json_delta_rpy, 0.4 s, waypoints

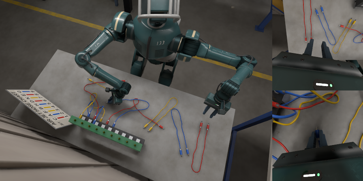R 442 -164 821, 31 -50 -81, -84 -53 1, 13. L 374 429 1039, 34 -5 -94, -18 -98 -1, 28. Base. Camera 742 191 1935, -36 -18 -91, -37 93 -3

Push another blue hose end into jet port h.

{"right": {"position": {"x": 45.6, "y": -20.4, "z": 134.2}, "rotation": {"roll": 0.3, "pitch": -0.1, "yaw": 20.2}, "grip": 0.00}, "left": {"position": {"x": -0.1, "y": 0.1, "z": 0.1}}, "base": {"forward": 0.1, "left": 0.0, "turn_left": 0.0}}
